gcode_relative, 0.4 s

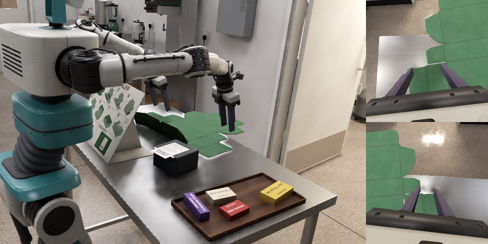R 687 -211 83, 28 1 -96, -22 -97 -8, 46. L 660 196 61, 34 0 -94, -1 -100 0, 88. Base. Camera -368 -1053 573, 65 68 -34, 74 -67 7

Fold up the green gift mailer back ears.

T1 G91 G1 X5.6 Y-12.0 Z-46.7 A-7.6 B-1.8 C9.7 S45.6
T2 G91 G1 X32.7 Y36.2 Z-26.3 A3.4 B0.9 C0.8 S45.8
